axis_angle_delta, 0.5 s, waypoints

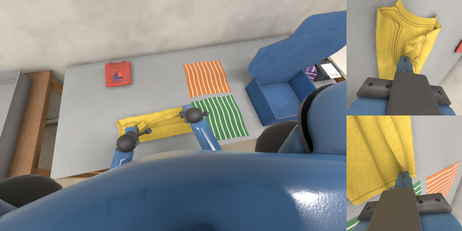R 425 -154 823, 49 0 -87, 87 1 49, 4. L 358 149 830, 49 0 -87, 87 1 49, 2. Base. Camera 88 -12 1594, 39 -8 -92, -20 -98 0

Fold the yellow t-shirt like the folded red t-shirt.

right position: 0.0 0.0 0.4; gripper: 1.9
left position: 0.0 0.0 0.5; gripper: 2.1
base: 0.0 0.0 0.0
